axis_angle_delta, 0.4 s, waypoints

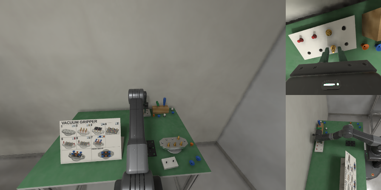R 777 -82 900, 0 0 -100, -17 -99 0, 28. Base. Camera -76 -8 1601, 87 -7 -49, -8 -100 0

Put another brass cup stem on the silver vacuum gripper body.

position: 0.0 0.0 -0.6; gripper: 0.0
base: 0.0 0.0 0.0
